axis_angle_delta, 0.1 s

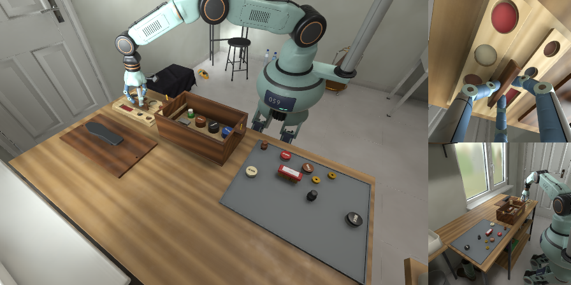R 420 -555 41, 8 -4 -100, 100 1 8, 27, tips 0 -7 146, 23 17 147, -23 17 147. Base. Camera 888 145 561, -59 -36 -72, -53 85 1

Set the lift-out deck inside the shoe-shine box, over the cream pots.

position: 0.0 0.0 0.0; gripper: 1.2; thumb: 0.0 1.4 -0.8; index: -0.1 -0.5 0.0; middle: 0.0 -0.4 0.0
base: 0.0 0.0 0.0
